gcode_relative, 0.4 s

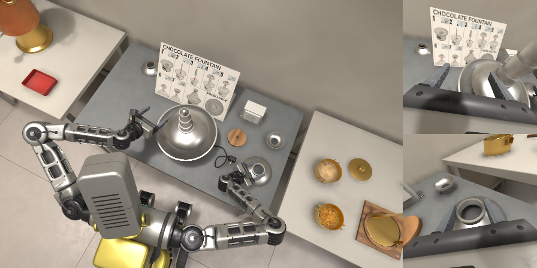R 430 -444 47, 60 -70 -37, -76 -65 0, 62. L 487 68 266, 84 -30 -46, -33 -94 0, 90. Base. Camera 81 -235 1263, 35 9 -93, 27 -96 1

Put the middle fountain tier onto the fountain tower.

T1 G91 G1 X-0.2 Y0.1 Z21.3 A0.0 B0.0 C0.0 S51.8
T2 G91 G1 X68.1 Y61.0 Z-1.4 A0.2 B0.8 C-4.1 S89.9
